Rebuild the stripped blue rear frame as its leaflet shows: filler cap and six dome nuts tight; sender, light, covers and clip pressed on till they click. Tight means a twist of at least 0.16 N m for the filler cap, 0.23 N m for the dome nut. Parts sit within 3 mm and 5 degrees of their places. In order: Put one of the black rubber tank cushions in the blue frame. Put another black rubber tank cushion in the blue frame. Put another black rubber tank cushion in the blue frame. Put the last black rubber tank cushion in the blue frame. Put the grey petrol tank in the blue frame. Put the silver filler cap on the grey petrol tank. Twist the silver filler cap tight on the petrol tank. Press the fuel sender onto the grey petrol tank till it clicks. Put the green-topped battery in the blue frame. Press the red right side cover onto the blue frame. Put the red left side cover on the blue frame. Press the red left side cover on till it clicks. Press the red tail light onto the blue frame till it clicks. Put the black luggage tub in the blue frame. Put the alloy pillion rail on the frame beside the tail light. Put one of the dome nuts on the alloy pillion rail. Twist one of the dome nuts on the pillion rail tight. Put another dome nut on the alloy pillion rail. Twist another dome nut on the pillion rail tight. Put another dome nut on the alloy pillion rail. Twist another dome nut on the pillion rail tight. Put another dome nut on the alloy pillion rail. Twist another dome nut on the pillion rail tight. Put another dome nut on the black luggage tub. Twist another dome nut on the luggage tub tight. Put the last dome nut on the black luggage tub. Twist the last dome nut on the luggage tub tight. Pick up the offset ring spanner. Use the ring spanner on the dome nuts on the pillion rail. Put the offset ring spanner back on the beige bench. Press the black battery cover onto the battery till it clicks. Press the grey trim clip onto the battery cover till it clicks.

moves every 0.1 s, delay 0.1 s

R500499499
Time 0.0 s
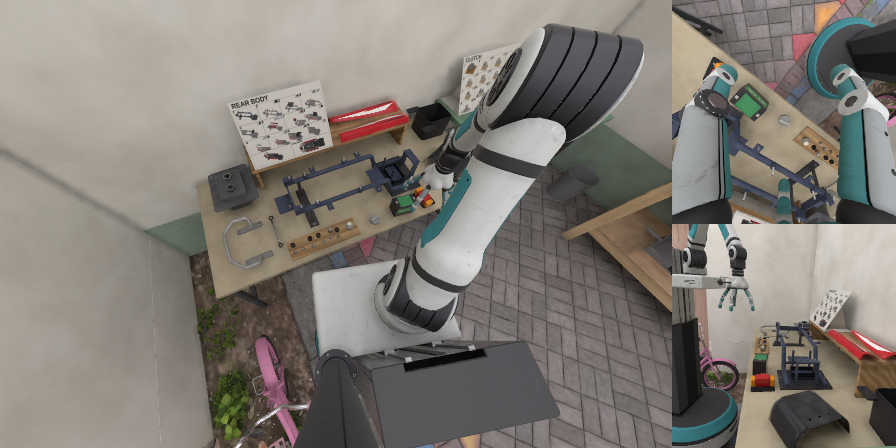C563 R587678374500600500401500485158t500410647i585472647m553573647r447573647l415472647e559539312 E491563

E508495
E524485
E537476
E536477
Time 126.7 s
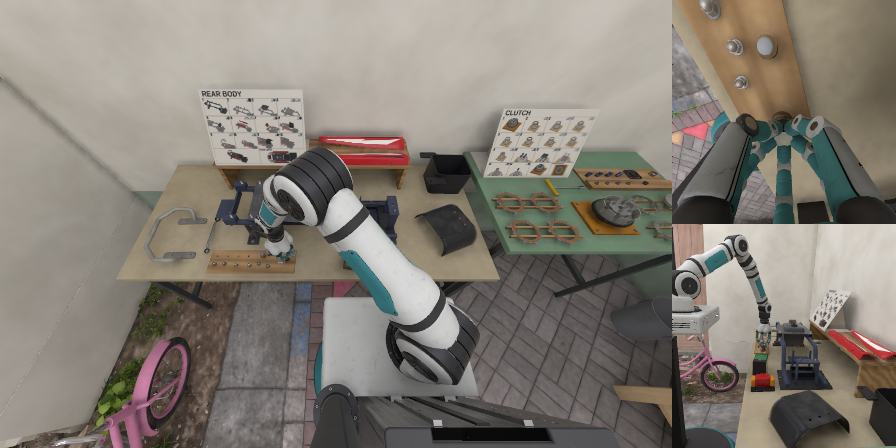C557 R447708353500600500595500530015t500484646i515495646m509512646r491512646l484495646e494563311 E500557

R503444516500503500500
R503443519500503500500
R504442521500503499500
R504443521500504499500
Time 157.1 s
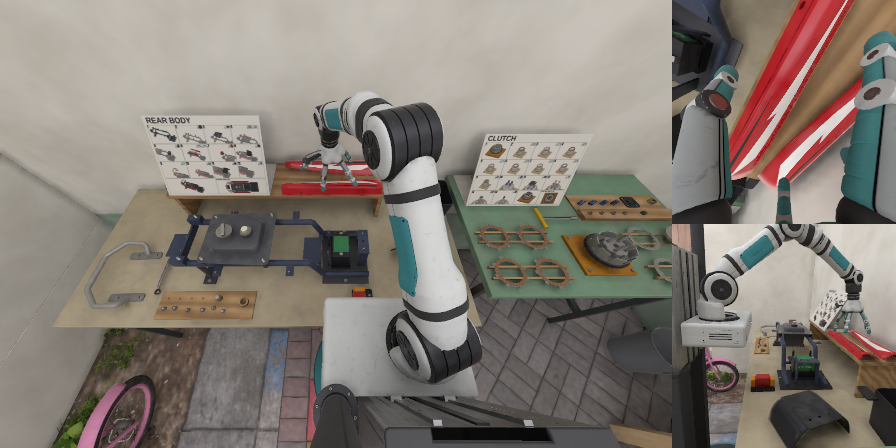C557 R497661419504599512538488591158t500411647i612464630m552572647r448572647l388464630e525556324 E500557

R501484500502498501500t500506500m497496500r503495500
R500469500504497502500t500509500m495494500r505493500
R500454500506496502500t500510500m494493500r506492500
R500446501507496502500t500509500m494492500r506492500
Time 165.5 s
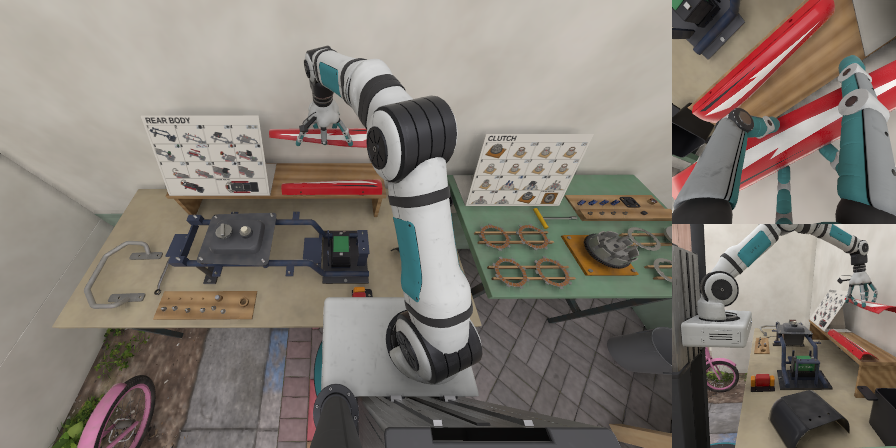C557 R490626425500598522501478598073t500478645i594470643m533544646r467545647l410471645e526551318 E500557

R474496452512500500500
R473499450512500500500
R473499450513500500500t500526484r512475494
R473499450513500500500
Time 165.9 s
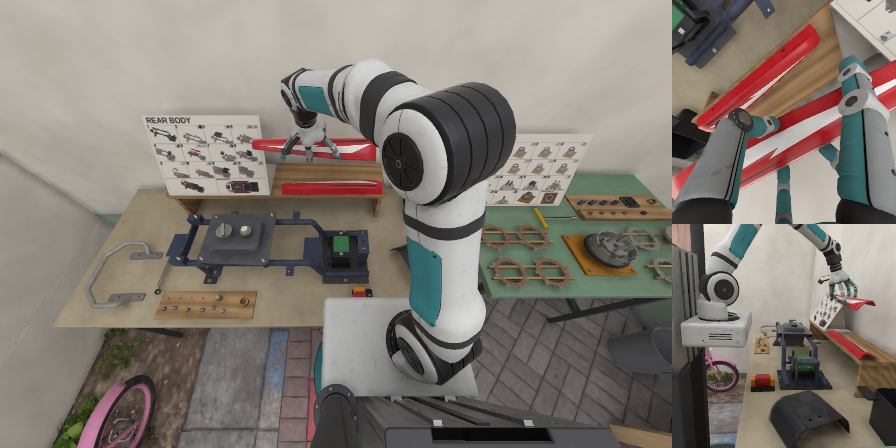C557 R479625406500592539501461592072t500477645i594470643m533543646r467544646l411471645e527538299 E500557

R473499450512500500500
R473499451512499500500m488476494r512476494
R473499451512499500500
R473500451513500500500
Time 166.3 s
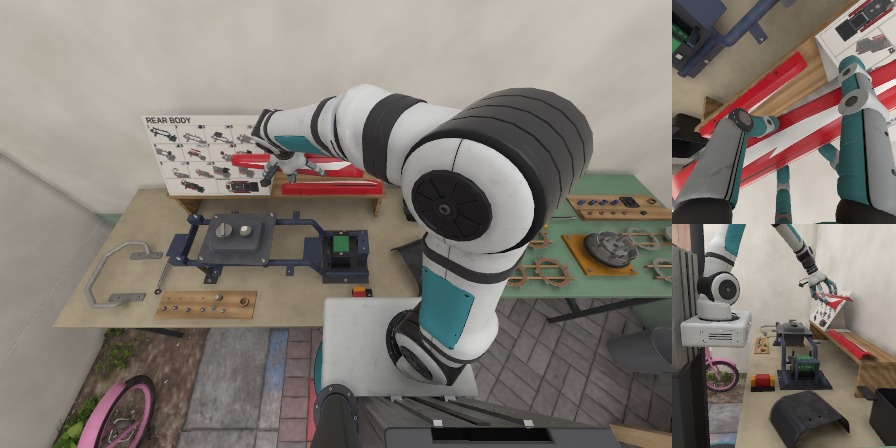C557 R466625386500583556500444583072t500477646i594470643m533543646r467544646l411471645e529532283 E500557

R473500451513500500500
R473500451513500500500
R473499451513500501500r511476494
R473500452512500501500
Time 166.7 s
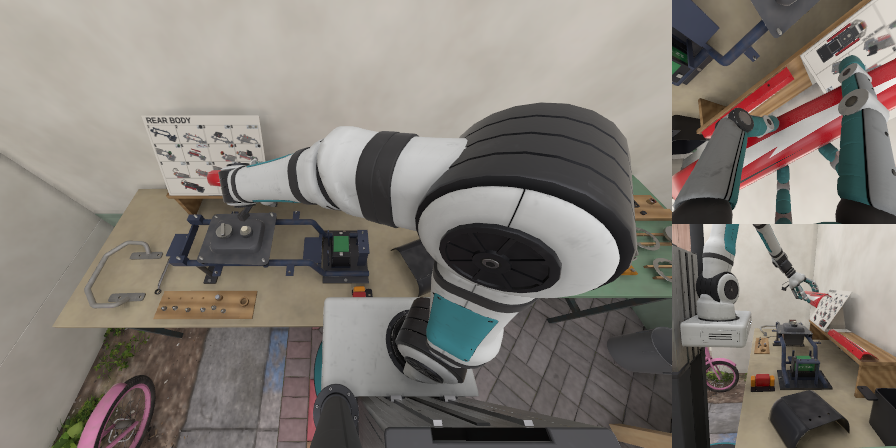C557 R454625366500570571500429570072t500476646i594470643m533543646r467544646l411471645e530530275 E500557

R473500452512500500500
R473500452513500500500
R473500452513500500500
R473501452513500500500
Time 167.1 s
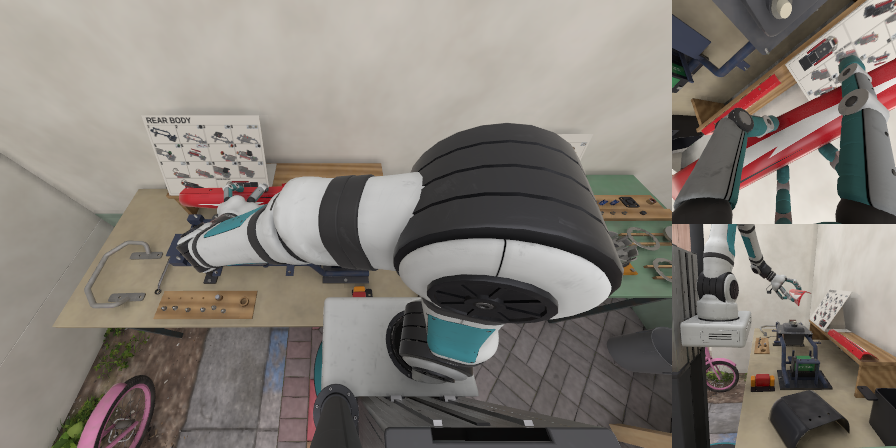C557 R440624343500553585500415553072t500476646i594470643m533543646r467543646l411471645e521532270 E500557

R473501452513500500500m489476494r510475494
R474503454512500500500
R476506457511500500500
R481515466509500500500
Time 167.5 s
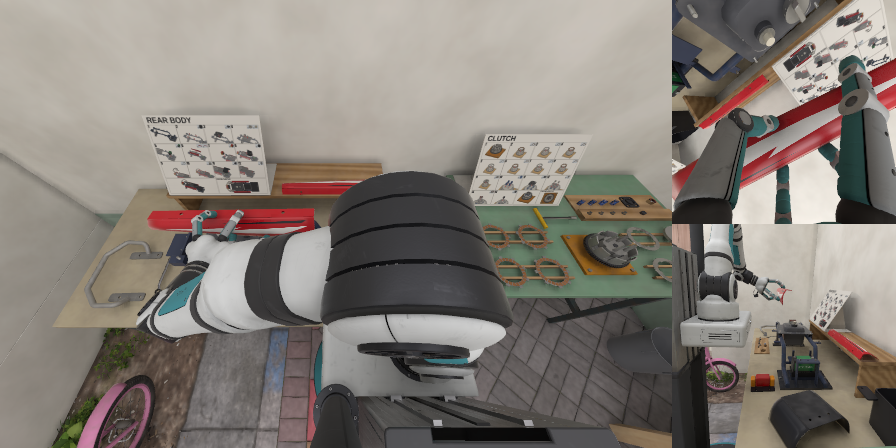C557 R429626324500537593500407537072t500476646i594470643m532542646r467543646l411471645e507537264 E500557

R486526476507500500500
R493538487504500500500
R498547495502500500500
R500552499m490476494r509475494
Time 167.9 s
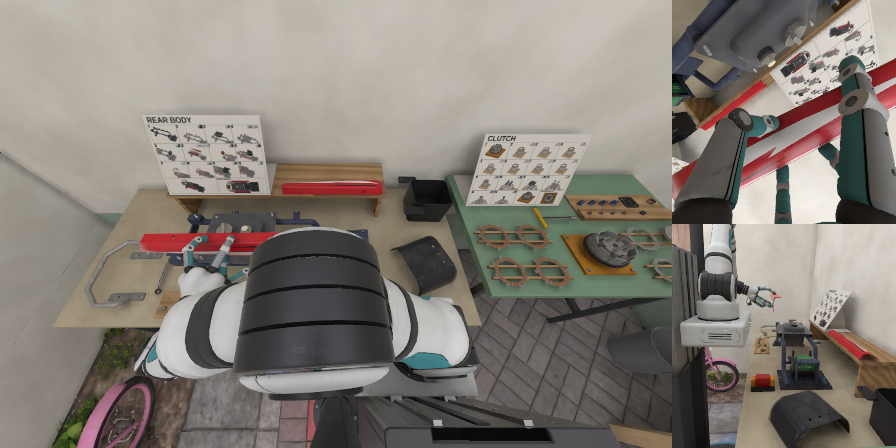C557 R424641317501530595500405530072t500476646i594470643m532542646r467543646l411471645e493546261 E500557

R501554500500499500500
R502554500
R502554500
R501554500m491475494
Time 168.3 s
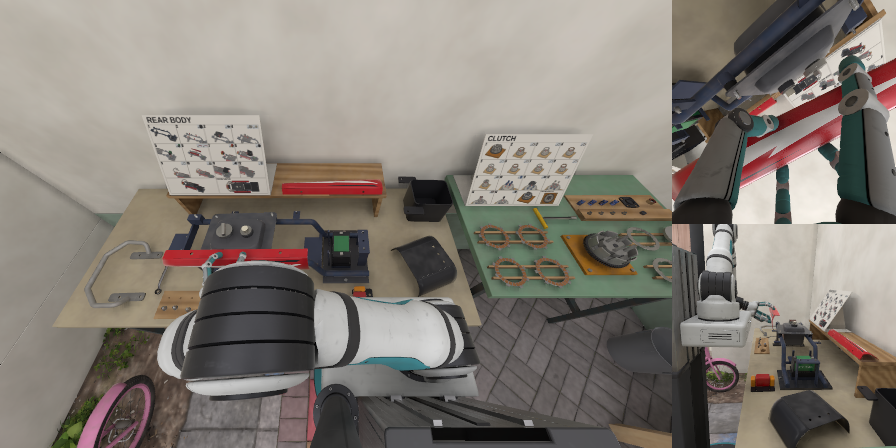C557 R424664317500530595500405530072t500476646i594470643m532542646r466543646l411470645e479559260 E500557

R501553501
R501548501
R502541500
R502531500
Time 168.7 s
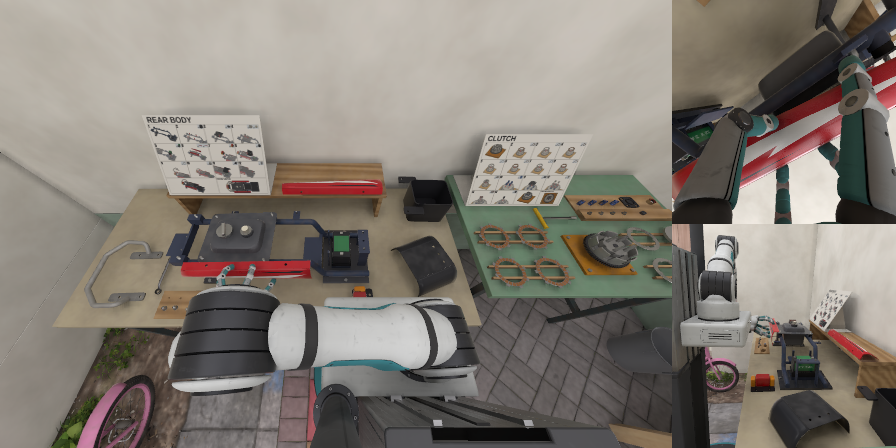C557 R424683317500530595500405530072t500475646i594470643m533541646r467542646l411470645e471571260 E500557

R501522500
R501514500
R501508500
R501503500t500528482m492476494r508475494
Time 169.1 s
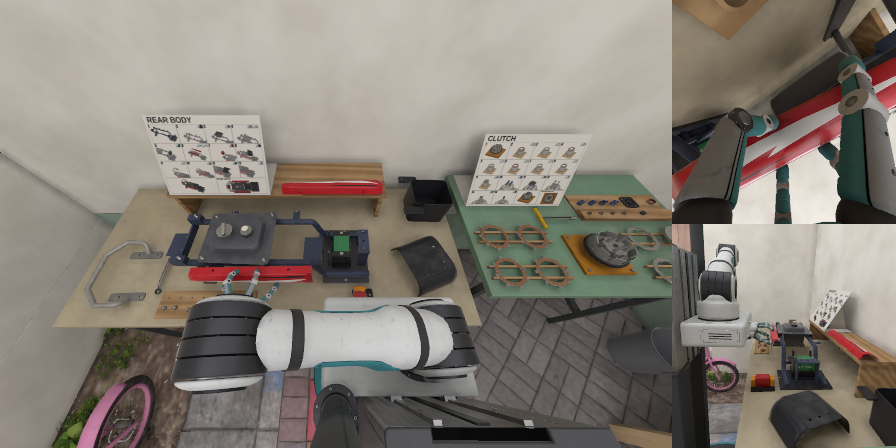C557 R425692317500530595500405530072t500475647i594470643m533541646r467542646l411470645e466580259 E500557

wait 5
Rm492476494r507475494
R500499501
hold
R501499501
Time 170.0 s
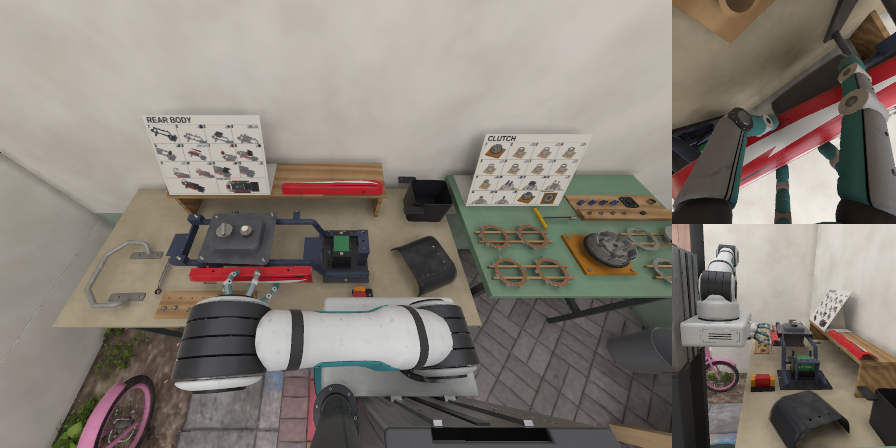C557 R424693317500531595500405531072t500475647i594470643m533541646r467542646l411470645e466580260 E500557

hold
hold
R501503501499501501500
R500505502497501502500m493476494r506475494
R500504502
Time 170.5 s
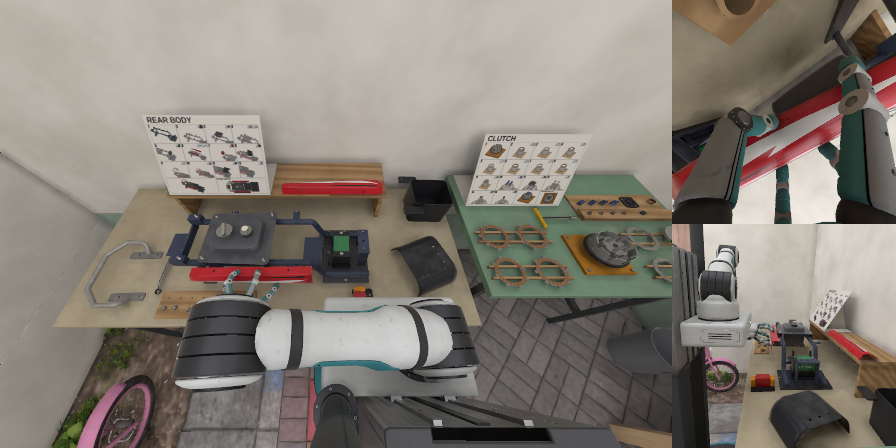C557 R424694318500532595501405532072t500475647i594470643m533541646r467542646l411470645e466581260 E500557

hold
hold
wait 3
R501501501
R502502501500501499500
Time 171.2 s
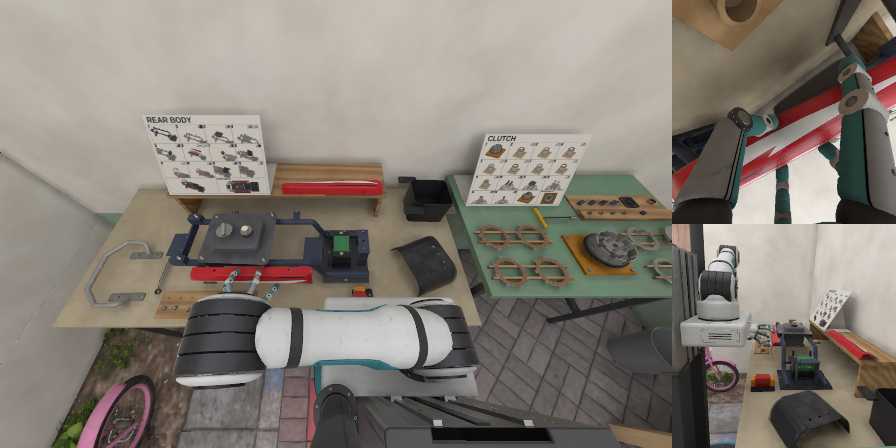C557 R424695318500533594502406533072t500475647i594470643m533541646r466542646l411470645e466581260 E500557

R502503500m494476494r505475494
R501504500500500500500
R501505500
R501503500
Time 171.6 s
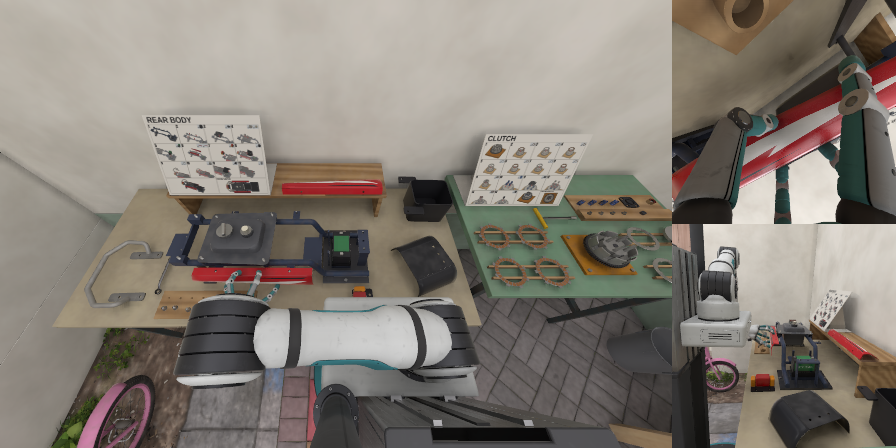C557 R424697318501533594502406533072t500475647i594470643m533541646r466542646l411470645e465582260 E500557

R501501500
hold
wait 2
R501502500
R501505500
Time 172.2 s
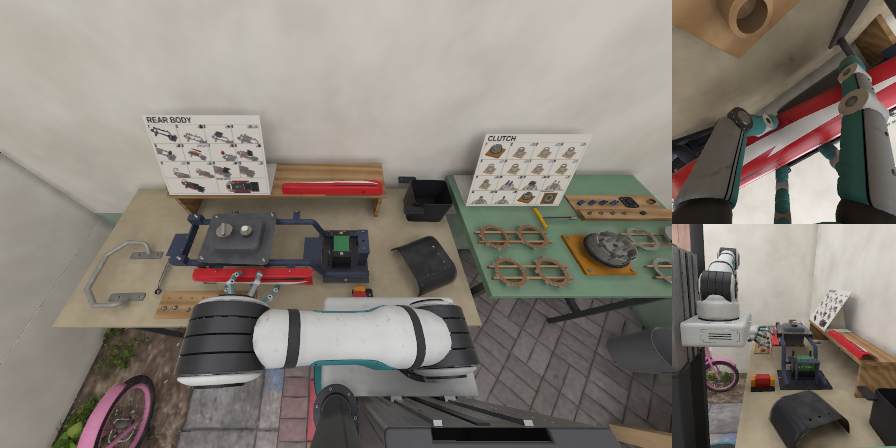C557 R424698318501533594502406533072t500475647i594470643m533541646r466542646l411470645e465583260 E500557

R501507500
R501509500t500530480m482480493r518479493
R501511501
R501511501t500526483m482475493r518475493
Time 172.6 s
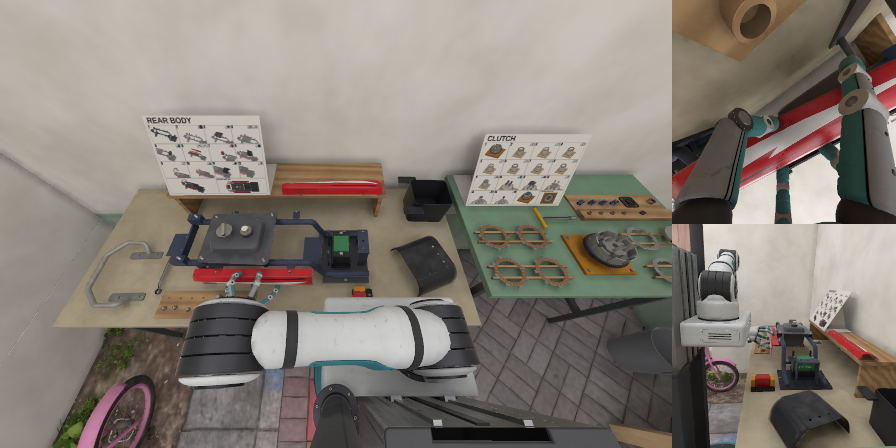C557 R424700318501531595502405531073t500477645i594470643m533544646r466545646l411471645e463586260 E500557

R501510501t500523485m483471493r517471493
R501510501t500523484m483473494r517473494
hold
hold
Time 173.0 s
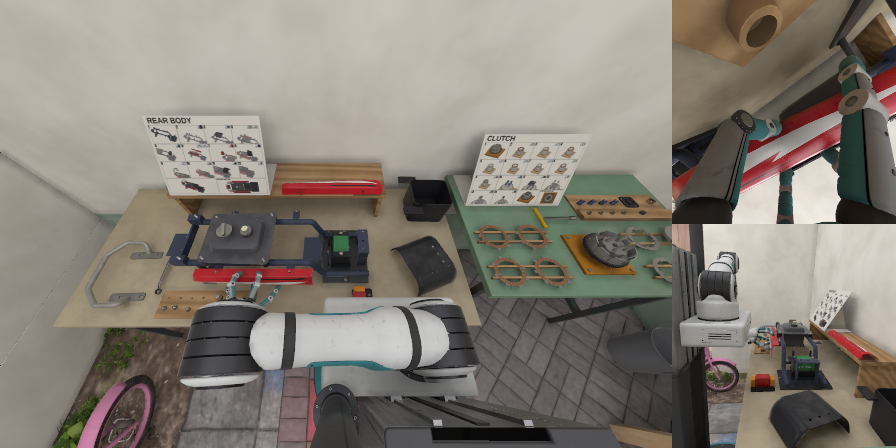C557 R424701318501530595502405530075t500482644i594470643m532549646r468550646l411471645e462588260 E500557

hold
R501501501t500516489m487478497r513478497
R501496501t500506497m495492500r505492500
R501494501t500501500m500501500r500501500
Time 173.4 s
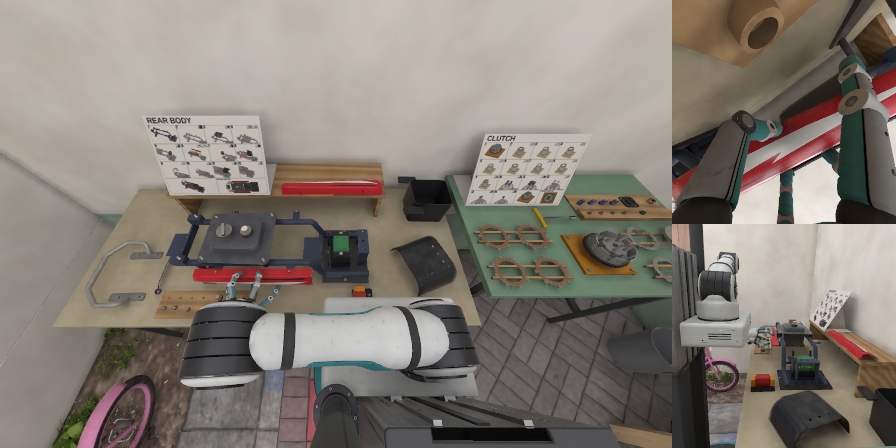C557 R424701318501530595501405530075t500482644i594470643m532549646r467550646l411471645e463587260 E500557

R501494501t500501499r500502500
R501494501t500501499m501502500
Rt500502498m502502500r499502500
R501497501t500500498i502499499m503503500r497503500l497499499
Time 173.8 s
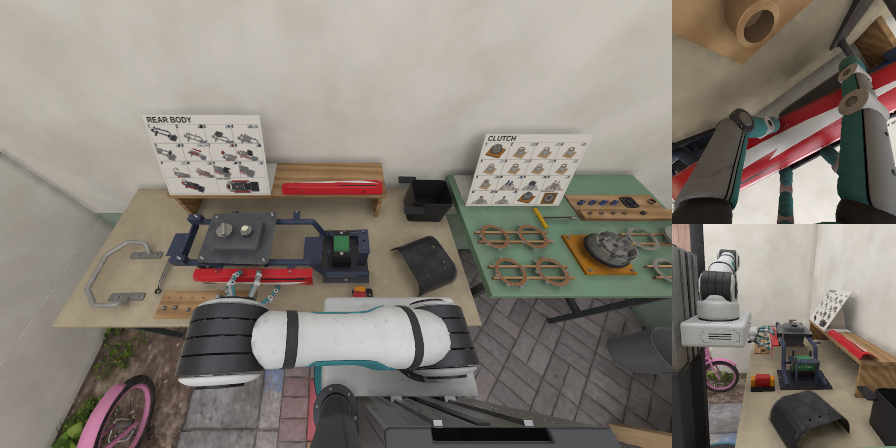C557 R424699318501533595501405533079t500477646i594470643m532550646r467551646l411471645e464585260 E500557

R501497501t500493499i508497495m505505501r495505501l490497495
Rt500483500i512496491m506505501r493505501l487496493
Rt500478500i511496491m505502500r495503500l487496492
Rt500482501i510497492m502500500r498500500l488497491
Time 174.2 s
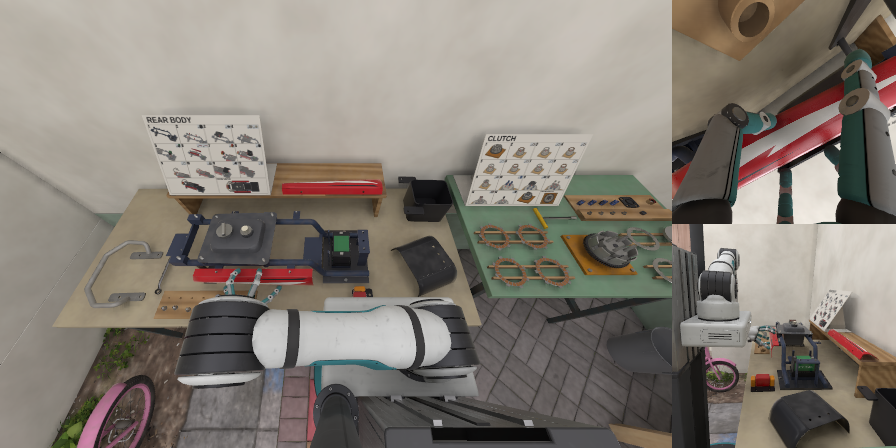C557 R424699318501533594502406533094t500468645i601467639m537555647r463555647l403468641e464584260 E500557

Rt500488501i508498494m500498500r500498500l490497492
Ri505499496m499498500l492498494
Ri502499498m499497500r501497500
Rm499497500r502497500l498499498
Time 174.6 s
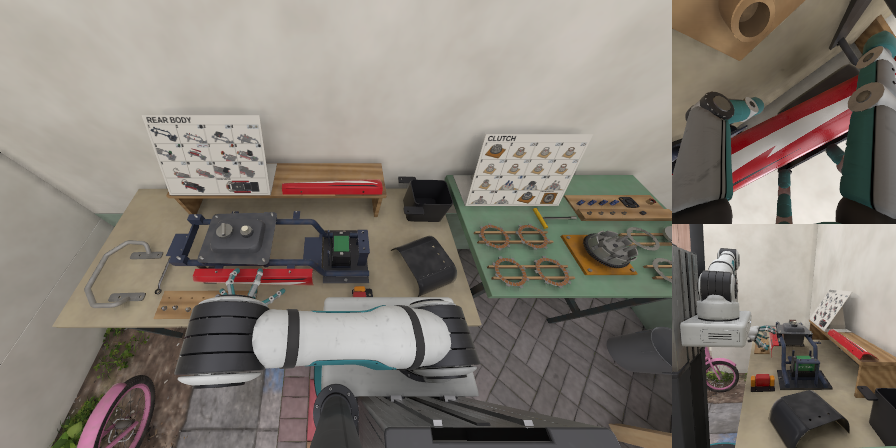C557 R424699318501533594501406533107t500449646i612464631m539554647r461555647l389464631e464584260 E500557

R501499499m498497500r502497500
R501498495r502497500
R501497490m498498500
R501496487m498498500r502498500
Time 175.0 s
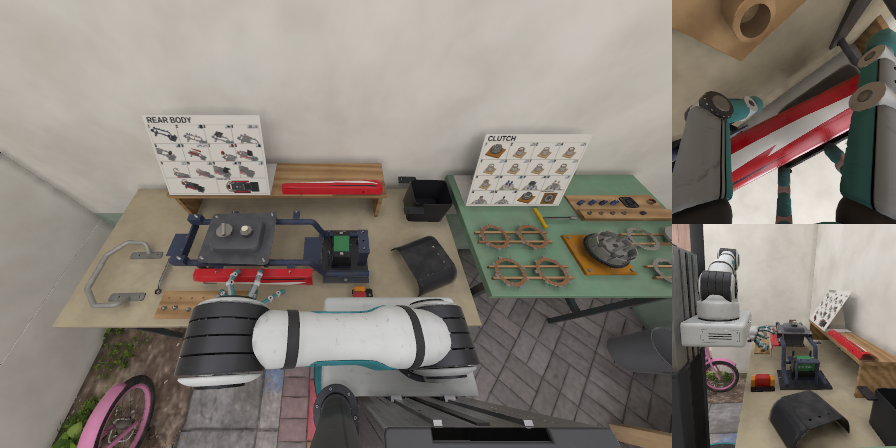C557 R424698317501533594501406533103t500448646i612463630m537551646r462552647l390464632e464584260 E500557

R501496488m498497500r502498500l497500498
R501497493r502497500
Rm498497500r502497500l496499497
Rr502497500l498499498
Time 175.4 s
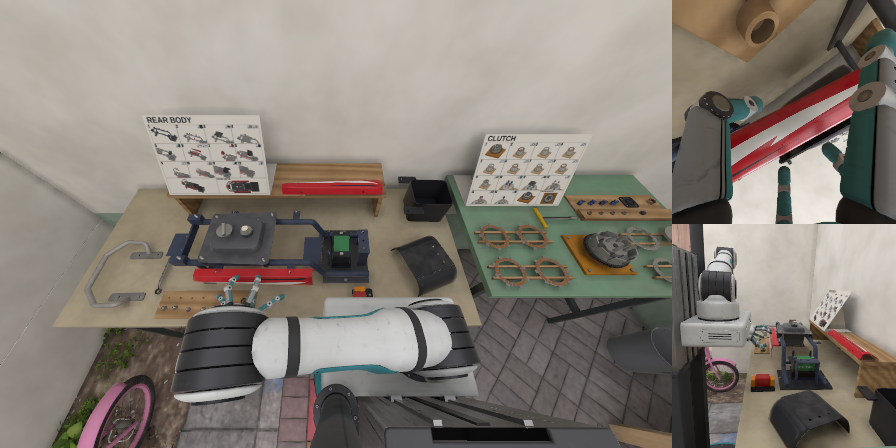C557 R424697313501533594501406533099t500448647i612463630m535548646r464549646l389464631e465583257 E500557

Rm498497500
Rr502497500
R502497500t500502500m499499500r501499500
R504485499498500500500t500505500m498497500r502496500
R507470497496500500500t500504500m497496500r503496500
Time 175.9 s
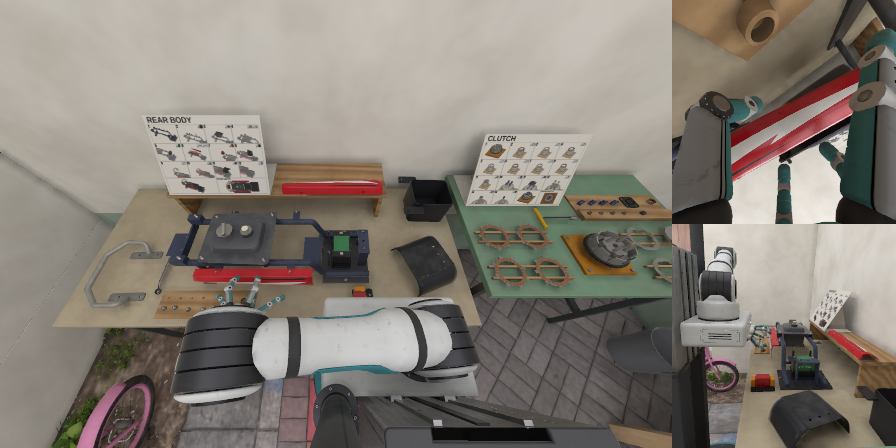C557 R425695312501534594501406534091t500450647i612463630m532545646r467545647l387463629e466580257 E500557

R512455499494500500500m497496500r503496500
R516446502492500500500m497496500r503496500
R520445508490501500500m497496500r503496500
R522449514488501500500t500505499l501500500
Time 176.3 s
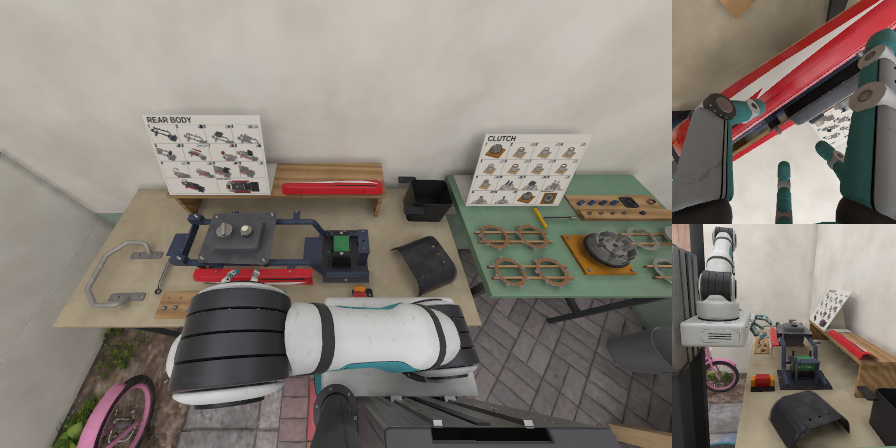C557 R430677312500543590501410543083t500452647i612463630m529540647r470541647l387463629e476564258 E500557

R525460526486501500500t500501500l500500499
R527471537485500500500t500499500
R530483548484500499500l498499498
R531492555483500499500l498499498
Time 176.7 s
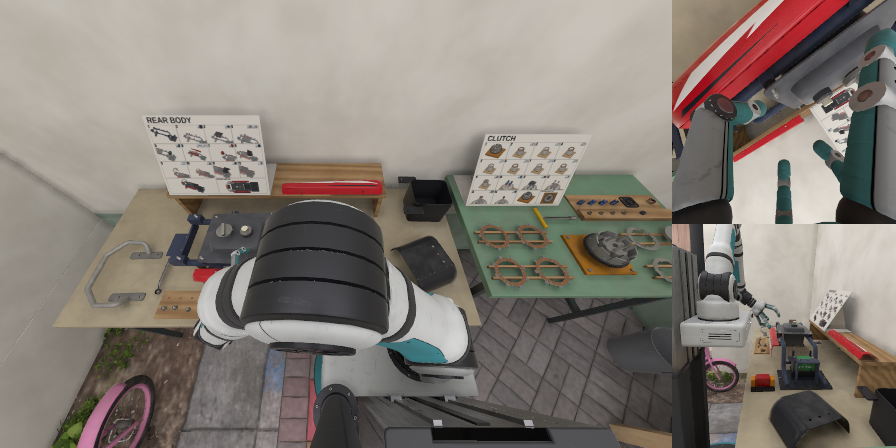C557 R440663324500561580501420561079t500453646i612463630m528538647r472539647l391464633e497543267 E500557

R532497558482500500500
R532498558482500500500l496499496
R531498556483500500500
R529498553484500500500
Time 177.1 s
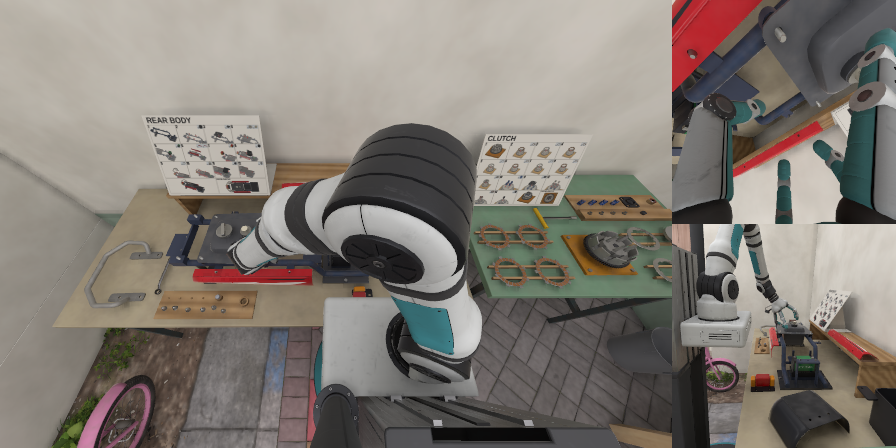C557 R455662351500581558501442581079t500452646i612463630m528538647r472539647l391464632e515536281 E500557

R527497550485500500500
R526498547486500500500
R526498545487500500500
R526498546486500499500
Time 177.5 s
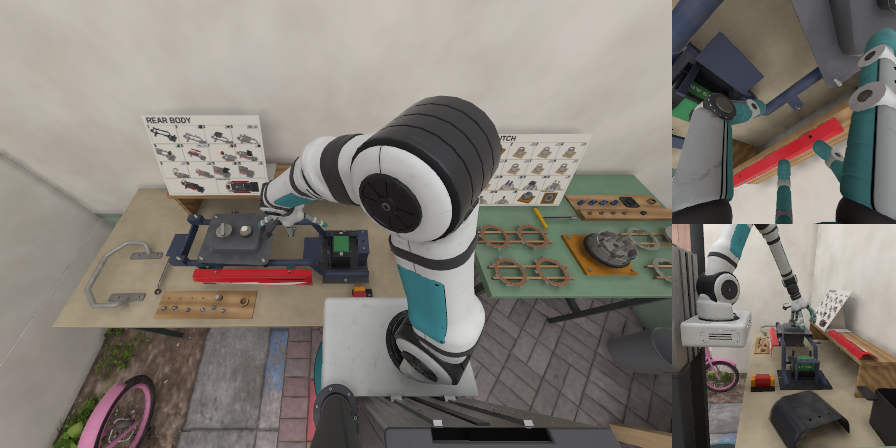C557 R465662368500591542502458591079t500452646i612463630m528538647r472539647l391464632e519536288 E500557

R527499548486499499500
R528499551485499500500
R530499555483500500500
R531499556483500500500
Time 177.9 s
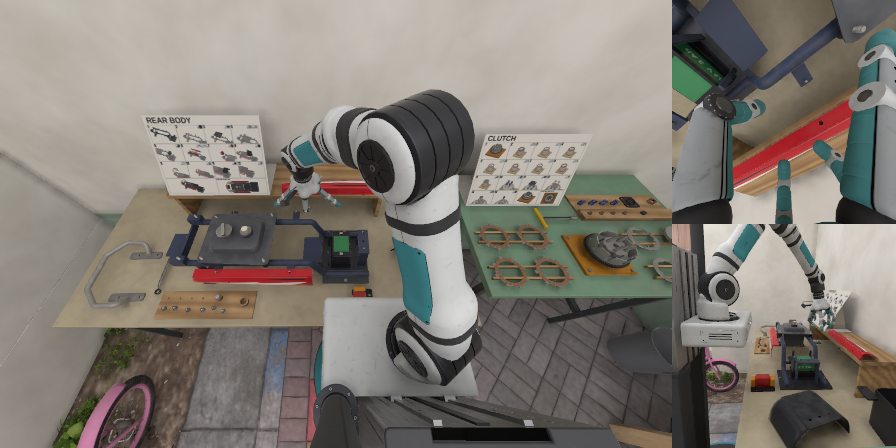C557 R477662389500598521501479598079t500452646i612463630m528538647r472539647l390464632e521541302 E500557

R530499554484499500500
R528500550485499500500
R525501544487500500500
R520504534490500500500
